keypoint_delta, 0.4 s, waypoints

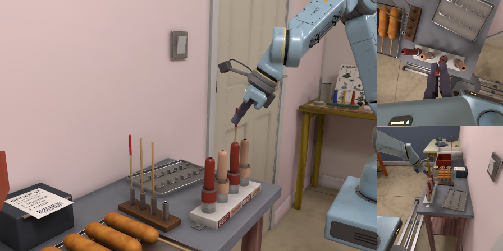R 116 177 783, -51 86 8, 15 0 99, 3. Base. Camera 386, 0 24 97, 100 -1 0

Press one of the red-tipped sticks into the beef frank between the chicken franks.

R500500500501499504499499495 B500500500
